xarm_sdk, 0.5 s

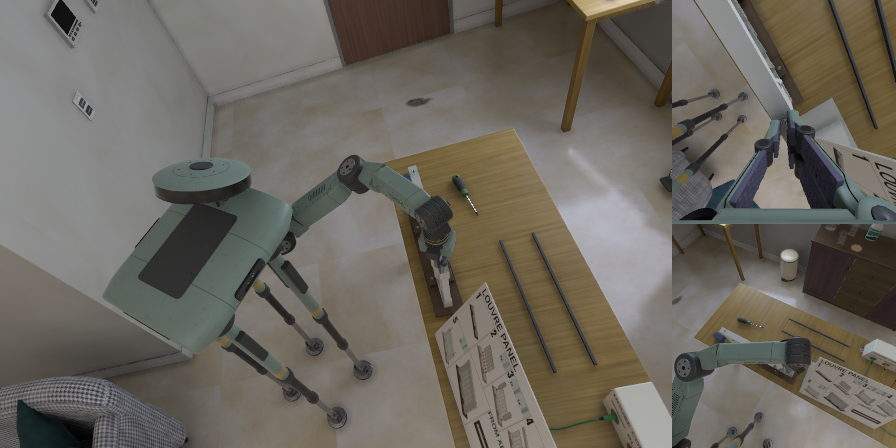R 301 -558 1070, 1 0 -100, 11 -99 0, 7. Base. Camera -238 -848 2170, 40 47 -79, 47 -84 -26
arm.set_servo_cartesian([300.5, -558.0, 1069.8, 179.9, -0.8, 6.0])
arm.set_gripper_position(53)
base.move(0.0, 0.0, 0.0)

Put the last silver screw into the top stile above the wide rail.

arm.set_servo_cartesian([304.0, -552.2, 1069.8, 179.7, -0.8, -56.6])
arm.set_gripper_position(36)
base.move(0.2, 0.1, 0.0)
